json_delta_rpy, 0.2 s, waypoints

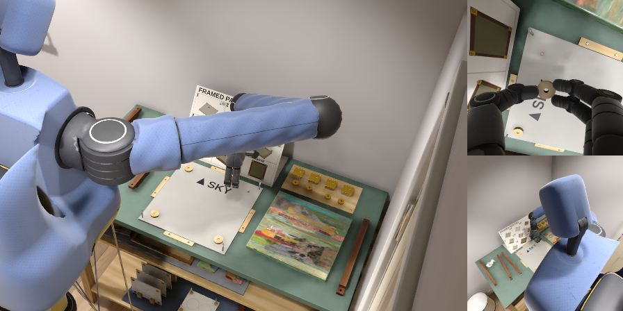R 655 -332 81, 0 0 -100, -97 -25 0, 21, tips 0 -22 159, 15 22 160, -15 22 160. Base. Camera -647 -852 1571, 66 27 -70, 42 -91 5

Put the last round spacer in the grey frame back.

{"arm": {"position": {"x": 11.0, "y": -23.0, "z": -2.9}, "rotation": {"roll": -0.1, "pitch": -0.4, "yaw": -0.4}, "grip": 0.05, "thumb": {"thumb_x": 0.0, "thumb_y": 5.2, "thumb_z": -2.7}, "index": {"index_x": 0.0, "index_y": -4.4, "index_z": -1.8}, "middle": {"middle_x": 0.0, "middle_y": -4.4, "middle_z": -1.8}}, "base": {"forward": -0.2, "left": -0.1, "turn_left": 0.0}}
